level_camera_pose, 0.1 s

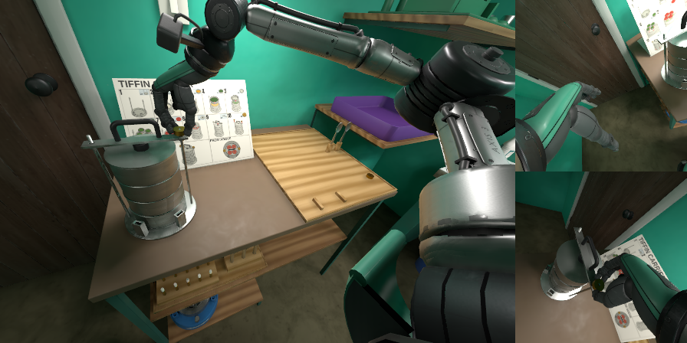R -143 190 360, 0 100 -1, -93 1 36, 21, tips 15 29 125, 24 64 126, 6 67 126, -10 41 66, -22 39 60. L -411 157 75, 0 100 0, 57 0 -82, 96, tips 15 12 123, 21 -106 124, 4 -106 125, -13 -107 122, -28 -104 102. Base. Head -35 29. Camera 439, 7 62 78, 99 -12 0
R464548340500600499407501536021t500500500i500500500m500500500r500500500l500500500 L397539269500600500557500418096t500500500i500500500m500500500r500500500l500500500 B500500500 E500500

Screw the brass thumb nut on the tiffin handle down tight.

R464548340500600499431501572005t501508497i499494497m500493497r500500499l501500499 E501500
